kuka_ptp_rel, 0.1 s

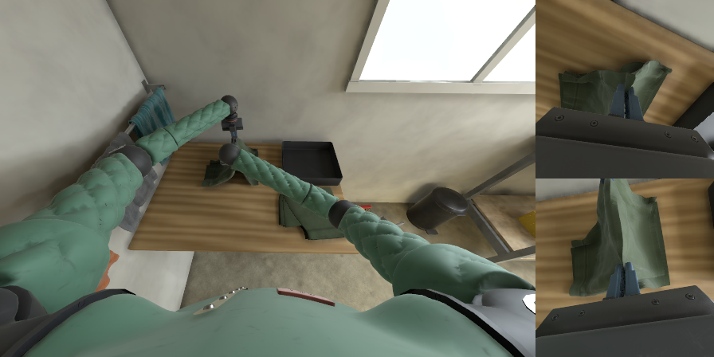R joints 40 8 -62 95 10 -86 57, 774 170 929, 57 7 -82, 12 -99 0, 5. L joints 63 26 -68 64 64 -87 41, 965 193 925, 0 0 -100, 12 -99 0, 4. Torso joints 853. Base. Head 0 52. Camera 143 4 1605, 61 0 -79, 0 -100 0

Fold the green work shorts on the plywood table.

R: PTP_REL {A1 0.66, A2 1.92, A3 0.22, A4 2.04, A5 2.21, A6 0.19, A7 -2.54}
R: GRIP(0.0)
L: PTP_REL {A1 0.07, A2 0.18, A3 0.58, A4 1.44, A5 -0.07, A6 -0.45, A7 3.22}
L: GRIP(5.9)
SET_torso({t1 -0.9})
